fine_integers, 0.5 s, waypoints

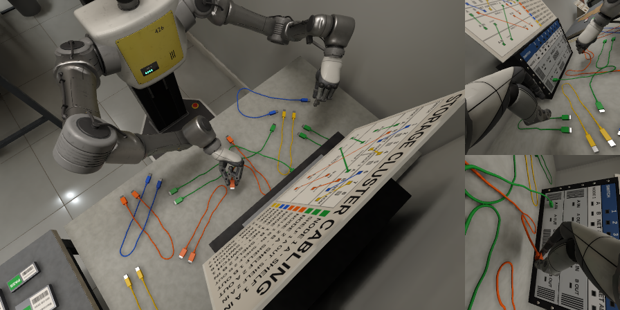R 639 -69 83, 54 -46 -71, 64 77 -1, 3, tips 16 38 134, 17 65 137, 7 49 68, -11 47 60. L 622 349 192, 13 -22 -97, -66 71 -25, 14, tips 15 -29 134, 16 -73 135, 7 -47 80, -11 -44 71. Base. Camera 830 -220 941, -29 24 -93, 65 76 -1
63879,-6899,8258,8057,22451,-3437,262,1649,3813,13426,1655,6537,13657,712,4852,6770,-1104,4682,6013,62227,34936,19178,-11198,28614,-3935,1436,1508,-2923,13387,1641,-7267,13529,692,-4692,7991,-1060,-4385,7088,0,0,0

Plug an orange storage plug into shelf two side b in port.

69042,-9315,7258,733,23582,-403,0,2142,7370,11732,2450,2733,11757,706,4850,6794,-1102,4618,6054,62178,34973,19150,-11197,28612,-3910,1463,1541,-2926,13390,1623,-7231,13524,679,-4726,7952,-1062,-4385,7095,-6,23,-1
